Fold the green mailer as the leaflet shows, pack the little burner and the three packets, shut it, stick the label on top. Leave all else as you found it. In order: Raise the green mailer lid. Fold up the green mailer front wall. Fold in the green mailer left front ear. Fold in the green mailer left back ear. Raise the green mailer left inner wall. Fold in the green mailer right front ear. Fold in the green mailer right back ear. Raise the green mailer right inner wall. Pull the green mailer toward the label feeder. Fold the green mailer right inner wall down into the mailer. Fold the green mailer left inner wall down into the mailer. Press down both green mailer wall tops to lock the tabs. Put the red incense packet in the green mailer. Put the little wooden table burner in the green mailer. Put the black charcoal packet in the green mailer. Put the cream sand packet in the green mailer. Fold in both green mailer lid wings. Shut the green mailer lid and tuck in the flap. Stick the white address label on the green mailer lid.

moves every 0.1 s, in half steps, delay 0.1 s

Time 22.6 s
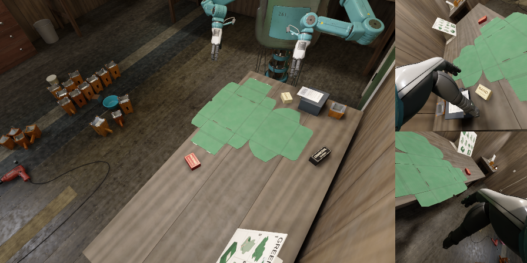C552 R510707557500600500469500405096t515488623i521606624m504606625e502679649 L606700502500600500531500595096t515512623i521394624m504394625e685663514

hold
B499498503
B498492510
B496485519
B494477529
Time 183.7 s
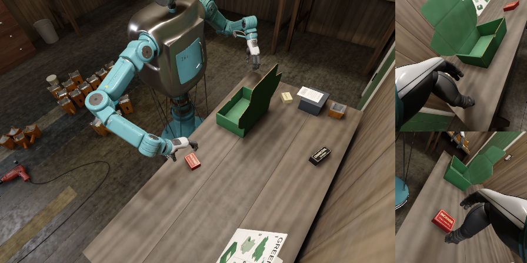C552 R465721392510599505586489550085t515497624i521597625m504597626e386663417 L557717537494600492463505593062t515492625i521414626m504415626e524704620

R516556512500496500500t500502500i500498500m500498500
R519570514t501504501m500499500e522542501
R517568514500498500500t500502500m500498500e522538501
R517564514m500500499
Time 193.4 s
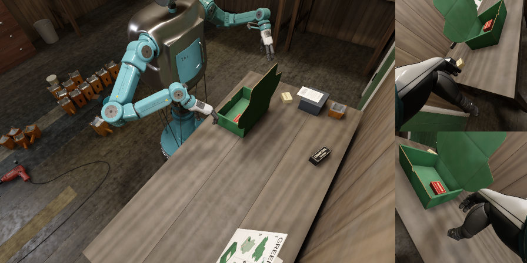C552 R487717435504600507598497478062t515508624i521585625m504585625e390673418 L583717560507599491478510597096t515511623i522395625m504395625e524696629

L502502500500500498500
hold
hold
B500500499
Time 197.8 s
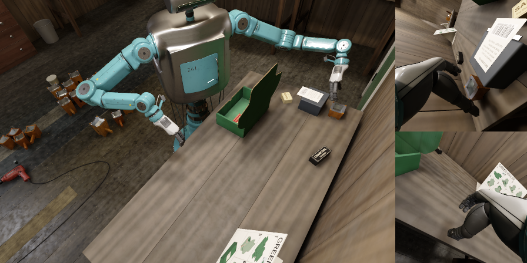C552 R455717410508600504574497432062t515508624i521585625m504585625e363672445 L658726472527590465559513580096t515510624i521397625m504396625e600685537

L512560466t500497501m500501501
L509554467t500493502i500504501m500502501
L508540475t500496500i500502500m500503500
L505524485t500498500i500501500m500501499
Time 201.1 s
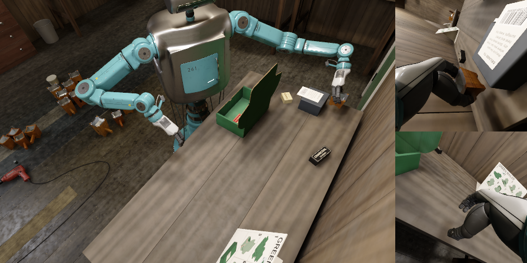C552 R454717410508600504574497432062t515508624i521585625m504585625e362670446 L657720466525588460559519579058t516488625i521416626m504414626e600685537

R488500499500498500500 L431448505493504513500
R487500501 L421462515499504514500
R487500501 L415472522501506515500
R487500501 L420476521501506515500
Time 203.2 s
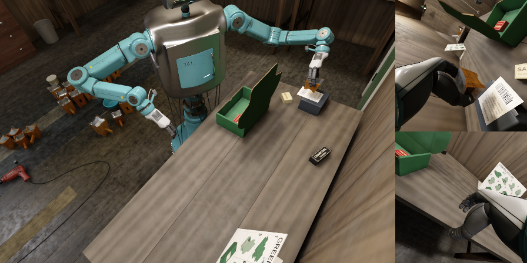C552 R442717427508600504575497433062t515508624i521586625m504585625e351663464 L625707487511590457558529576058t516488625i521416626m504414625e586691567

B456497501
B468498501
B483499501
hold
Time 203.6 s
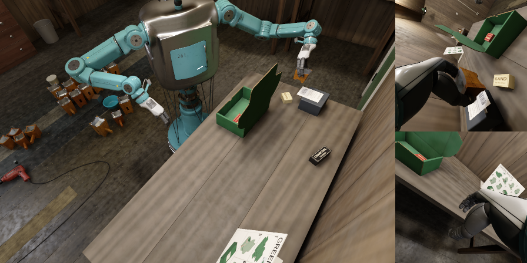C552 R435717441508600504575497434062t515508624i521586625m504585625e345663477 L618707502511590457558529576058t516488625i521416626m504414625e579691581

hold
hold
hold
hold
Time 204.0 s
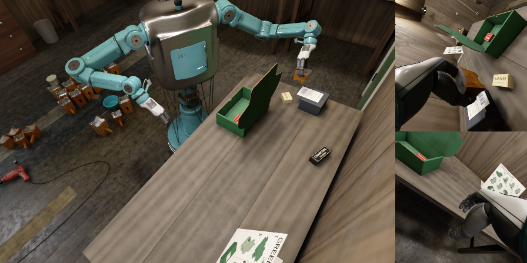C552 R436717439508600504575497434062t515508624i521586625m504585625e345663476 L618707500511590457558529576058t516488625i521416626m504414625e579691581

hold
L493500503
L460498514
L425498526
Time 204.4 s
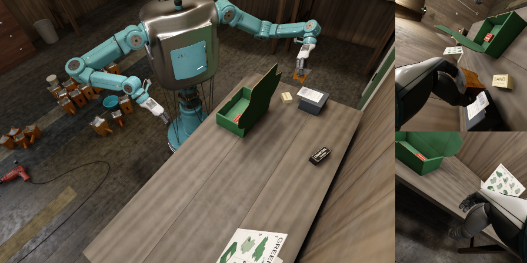C552 R436717439508600504575497434062t515508624i521586625m504585625e345663476 L615707502511590457558529576058t516488625i521416626m504414625e577693583

L407500533
L404500534502500502500
L404500528
L402500519502502502500
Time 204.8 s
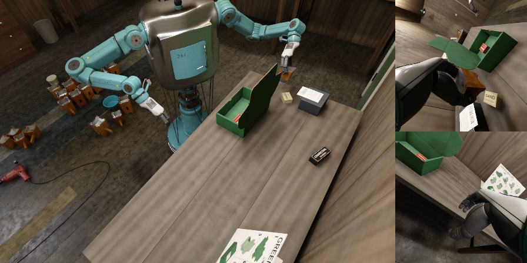C552 R436717440508600504575497434062t515508624i521586625m504585625e345663477 L595707508511590458558529576058t516488625i521416626m504414625e565700593

L402502499504504501500
L404504479504506501500
L410504462503508503500
L414506452506510501500
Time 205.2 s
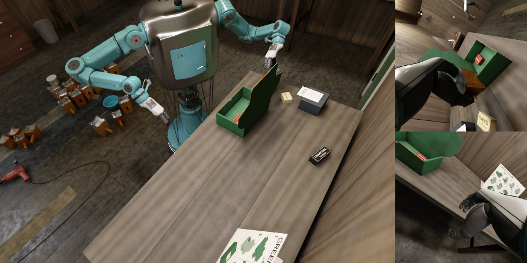C552 R436717440508600504575497434062t515508624i521586625m504585625e345663477 L577708506510591460560527576058t516488625i521416626m504414625e559703596

L421508440505508497500
L429510431504506493500e523508452
L440512421501504488500e527512434
L449512413500502484500e528512420
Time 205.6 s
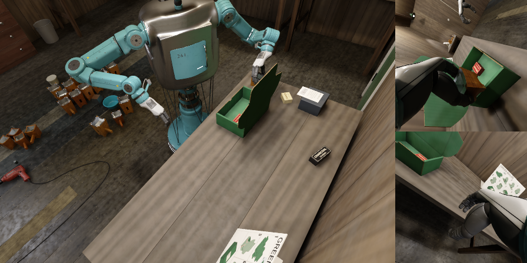C552 R436717440508600504575497434062t515508624i521586625m504585625e345663476 L559710491513592462565521573058t516488625i521416626m504414625e563705586

L457514409500502482500e521514406
L462514414500500482500e506516405
L476510443501500488500
hold
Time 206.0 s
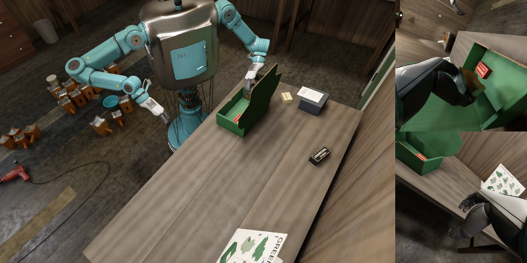C552 R436717439508600504575497434062t515508624i521586625m504585625e345663476 L552713474523590463567513573058t516488625i521416626m504414625e566708568

hold
hold
hold
Lt499488499
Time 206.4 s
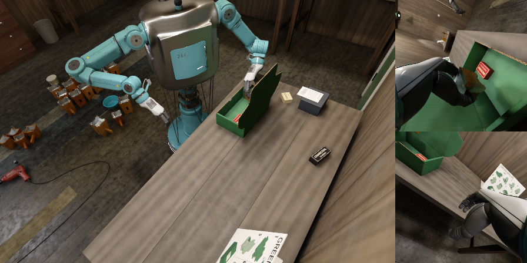C552 R436717440508600504575497434062t515508624i521586625m504585625e345663476 L552713474523590463567513573058t516488625i521416626m504414625e566708568

hold
L502502498
hold
L500500500
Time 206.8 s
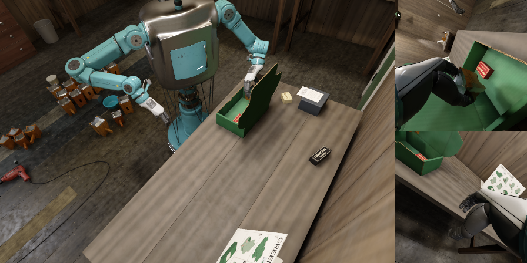C552 R436717440508600504575497434062t515508624i521586625m504585625e345663476 L552713474523590463567513573058t515488625i521416626m504414625e566708568

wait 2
L505530497
L509560496
L511572496
L509572498
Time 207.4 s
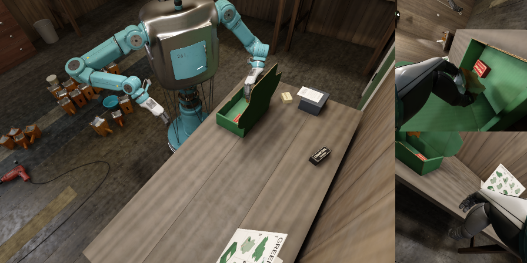C552 R436717440508600504575497434062t515508624i521586625m504585625e345663476 L553721473523590463567513573058t515488625i521416626m504414625e563709572

L504572499
L502568500
L500552500e475512511
L500536500t500491499i500505499m500503499e480510506
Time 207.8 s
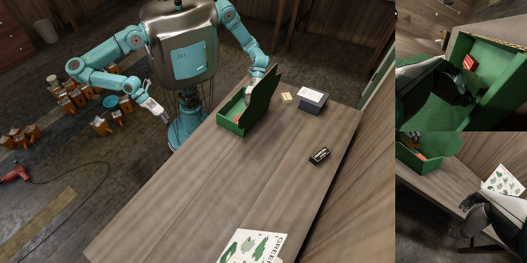C552 R436717440508600504575497434062t515508624i521586625m504585625e345663476 L554735473523590463567513573058t515488625i521416626m504414625e560711575

L500518500t500497500i500502500m500501500e491504504
Lt500501500i500499500m500499500e500500502
Lt500501500i500499500m500499500
Lt500502500i500498500m500498500
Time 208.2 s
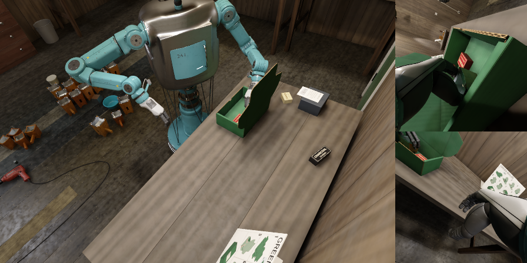C552 R436717440508600504575497434062t515508624i521586625m504585625e345663477 L554739473523590463567513573061t515489625i521415626m504413625e557712576

Lt500502500i500497500m500498500
Lt500508500i500494500m500495500
Lt500509500m500495500
Lt500507500m500497500
hold
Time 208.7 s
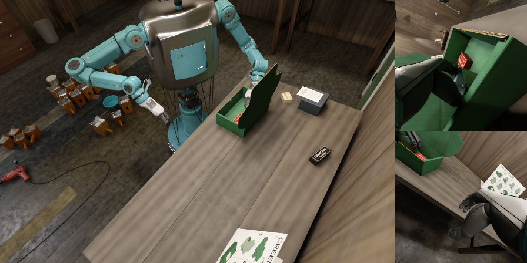C552 R436717440508600504575497434062t515508624i521586625m504585625e345663477 L554739473523590463567513573075t515498625i521409626m504407625e557712576

Li500499500
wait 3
L500456500
L500412500
R498500500 L503394505502498498500
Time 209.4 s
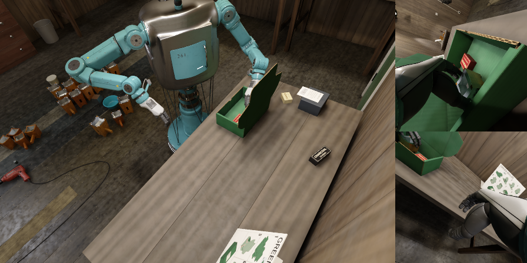C552 R436717440508600504575497434062t515508624i521586625m504585625e345663477 L554730473524590463567513573076t515499625i521408626m504407625e561710574

L512402513504498499500e541476472
L531428536513500497500e545468491
R500500502 L548460560522502495500
L560486573528500494500
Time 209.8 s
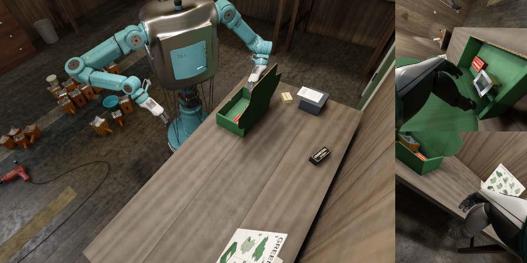C552 R436717440508600504575497434062t515508624i521586625m504585625e345662477 L560715481526592471567504574076t515499625i521408626m504407625e570703573

L563502577530500492500
R498500500500498500500 L565510578530500492500t500497500i500502500m500502500e525458544
L565512578528500492500t500499500i500500499m500501500e517462543
L565512578528500492500t500498500i500502500m500502500e514464540
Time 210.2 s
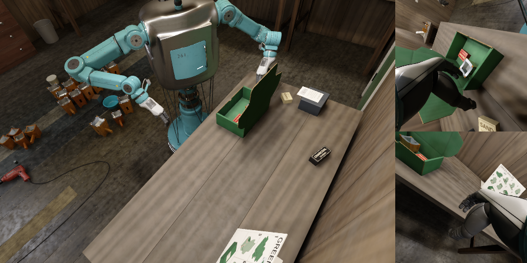C552 R435717440508600504575497434062t515508624i521586625m504585625e344662477 L572716496530595489567487573074t515498625i521409625m504408625e575696580

R500502502 L565510578530500492500t500501500i500499500m500499500e513464536
L565510578530500492500e510466531
R498500500 L563508577530498492500m500499500e508470528
R498500500 L560500573529494490500
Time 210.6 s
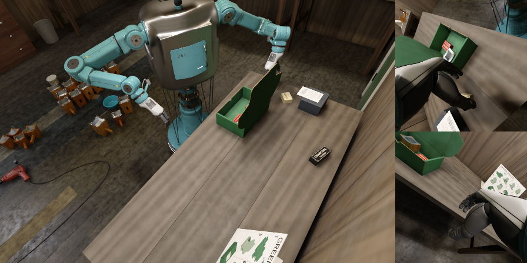C552 R435717440508600504575497434062t515508624i521586625m504585625e344661477 L586718513535593509566469568075t515498625i521408625m504408625e577689588

L553488565525488487500
L531464537514480485500e515460518
R498500502 L504444509503472484500e521456507
L486434489495468485500e522464493
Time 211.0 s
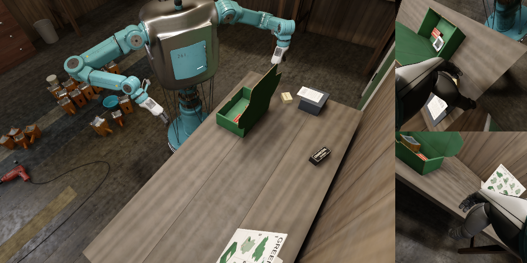C552 R435717440508600504575497434062t515508624i521586625m504585625e344661477 L595711525542587527552453571075t515498625i521408625m504408625e581680593

L482432482491468486500e519480480
L480432479491468486500e524472475
R498500500 L480432479491468486500e529456472
L480432479491468486500
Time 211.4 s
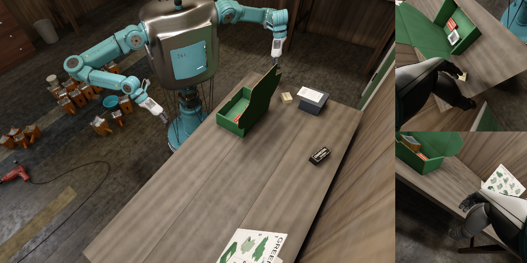C552 R435717440508600504575497434062t515508624i521586625m504585625e344660477 L591698521544584531531453583075t515498625i521408625m504408625e584676590

R498500502 L480430479491468486500
R500500502500498500500 L480430479491468486500
L480432479491466486500
R498500500 L480432479490466488500
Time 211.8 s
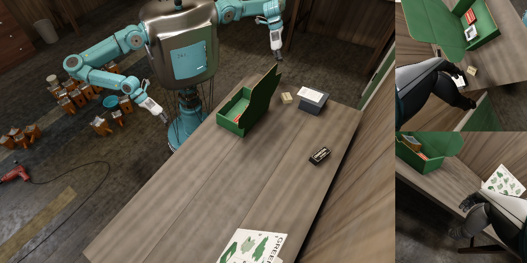C552 R434717440508600504576497435062t515508624i521586625m504585625e344659477 L587681517546581537502457590075t515498625i521408625m504408625e592649584

L482432480490468488500
L482430480491468486500
L480430479489468485500
R498502500498500498500 L480432479489468485500e467404466
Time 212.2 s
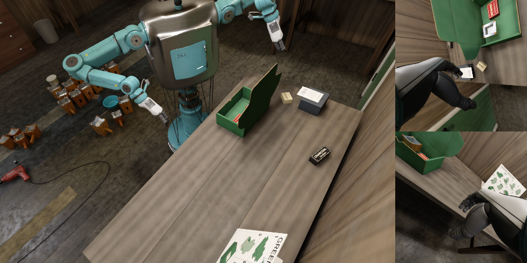C552 R434717440508600504576497435062t515508624i521586625m504585625e344659477 L583666513545579543476465590075t515498625i521408625m504408625e587618579

L482436482490470488500
R500500502500500500500 L488460487495482493500
L497486495498494498500
hold
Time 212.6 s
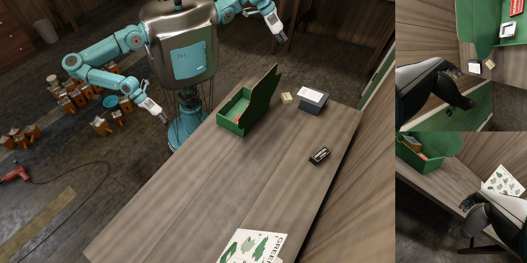C552 R434717440508600504576496435062t515508624i521586625m504585625e343658477 L580657510543578546461471587075t515498625i521408625m504408625e582607574

hold
L500500500500500500500
hold
R500500498
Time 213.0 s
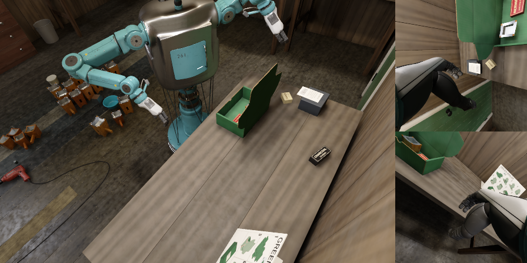C552 R434717440508600504576496435062t515508624i521586625m504585625e343658477 L580657510543578546461471587075t515498625i521408625m504408625e582607574

hold
hold
hold
B502499499
B507495497
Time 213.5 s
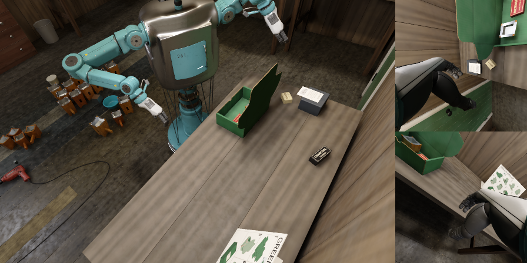C552 R434717440508600504576496435062t515508624i521586625m504585625e343658477 L580657510543578545461471587075t515498625i521408625m504408625e582607574

B514489494
B522483491
B528478488
L498500498 B534474485
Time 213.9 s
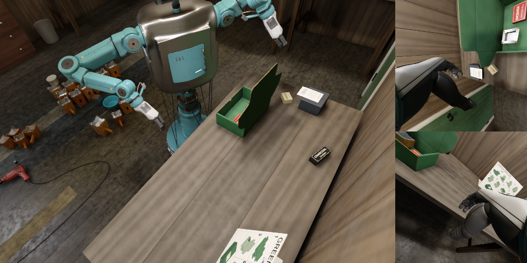C552 R428717430508600504574496433062t515508624i521586625m504585625e338658469 L576657496544578544463471588075t515498625i521408625m504408625e580608560

B539470483
B544466481
B547462479
B550460477
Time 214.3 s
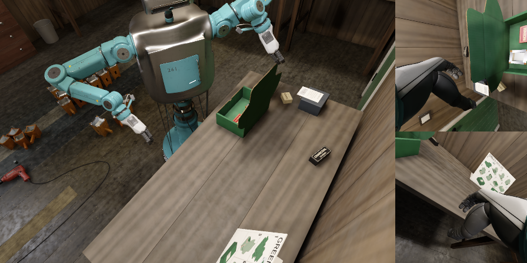C552 R416717412509600503571496429062t515508624i521586625m504585625e331658458 L568657470547578542468471590075t515498625i521408625m504408625e576608538

B552459477
B553458477
B553458477
B551459477
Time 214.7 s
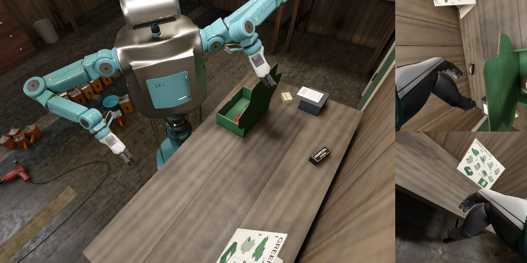C552 R395717383509600503565496424062t515508624i521586625m504585625e312658434 L551657429550578538475471592075t515498625i521408625m504408625e563607492

B549461478
B546464479
B543467481
B538470483
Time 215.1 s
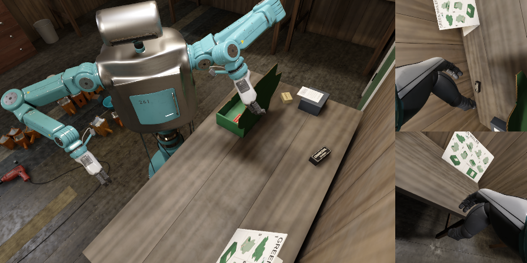C552 R377717362509600502559496420062t515508624i521586625m504585625e297658418 L535657397552578535481471594075t515498625i521408625m504408625e552607460

B532474486
B526480488
B520485491
B513490495
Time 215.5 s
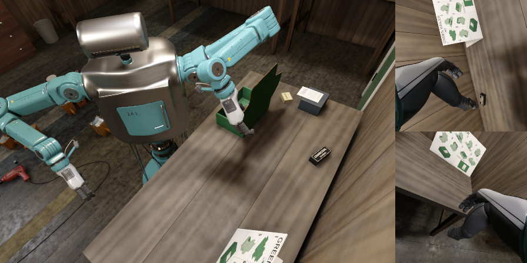C552 R366718351509600502557496418062t515508624i521586625m504585625e290658411 L526657381554578533485471594075t515498625i521408625m504408625e545607444

B506496498
hold
R502498502
hold
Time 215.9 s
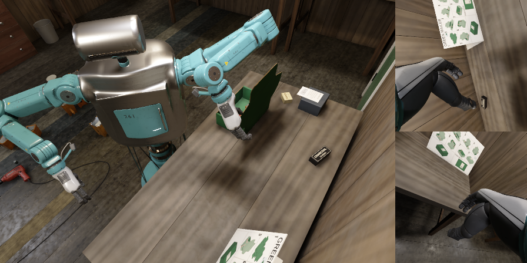C552 R365717349509600502556496417062t515508624i521586625m504585625e287658408 L524657378554578533485471594075t515498625i521408625m504408625e543607439

hold
hold
hold
L536532504497492493500
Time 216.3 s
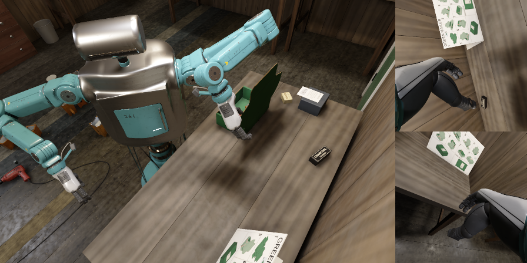C552 R365717349509600502556496417062t515508624i521586625m504585625e287658408 L524657378554578533485471594075t515498625i521408625m504408625e543607439

L568562507497484487500
L584576510495482485500
L584574510496482483500
L584574510493482484500
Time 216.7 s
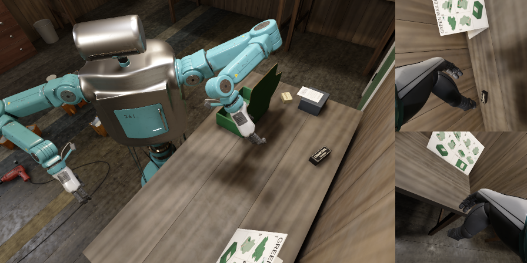C552 R365717349509600502556496417062t515508624i521586625m504585625e287658408 L540671380557573537471476592075t515498625i521408625m504408625e550620442

L583572512493482486500e523572526
L577564513493488492500e508534537
L569556513493492496500e497496540
L569554513490494498500e490478535
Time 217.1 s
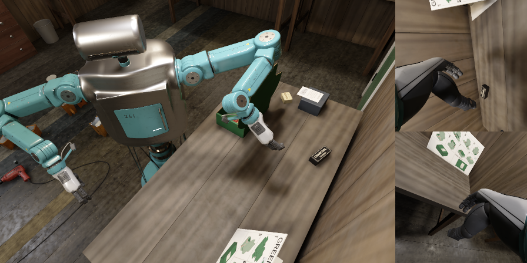C552 R365717349509600502556496417062t515508624i521586625m504585625e287658408 L555684382558572540461481590075t515498625i521408625m504408625e553630446

L576558517489494502500
L586562521487494505500
L589564526484494507500
L588564528482494506500
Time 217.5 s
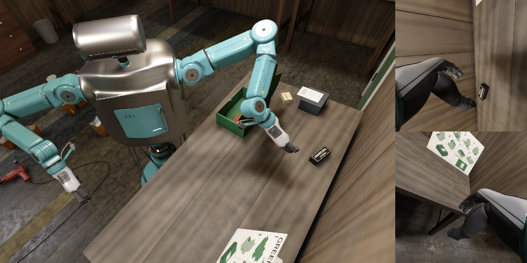C552 R365717349509600502556496417062t515508624i521586625m504585625e287658408 L574698387554577535456489589075t515498625i521408625m504408625e550623455

L590562530478492507500
L589562534476492507500
L588562536474492509500
L586562535474492509500
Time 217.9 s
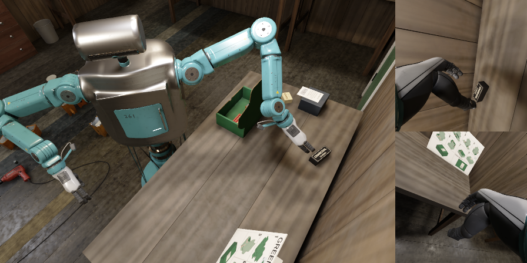C552 R365717349509600502556496417062t515508624i521586625m504585625e287658408 L593712393547585524451502587075t515498625i521408625m504408625e550625459

L586560535474492509500
L573552530478494507500
L539530519487496503500
hold
